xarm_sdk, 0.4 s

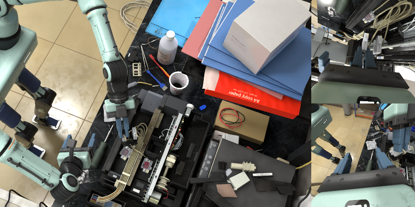R 438 -170 212, -20 80 -56, 91 36 19, 72. L 553 -90 193, 39 -60 -70, 84 55 0, 11. Camera 715 -493 1478, -7 39 -92, 93 36 8
right.set_servo_cartesian([437.5, -169.9, 211.8, 160.9, -53.6, 127.2])
right.set_gripper_position(651)
left.set_servo_cartesian([553.5, -90.4, 192.8, -179.8, 45.6, 123.3])
left.set_gripper_position(99)

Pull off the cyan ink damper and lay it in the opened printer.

right.set_servo_cartesian([493.0, -175.9, 182.5, 170.4, -67.2, 104.4])
left.set_servo_cartesian([519.3, -91.7, 190.8, -179.9, 45.5, 102.5])
left.set_gripper_position(70)
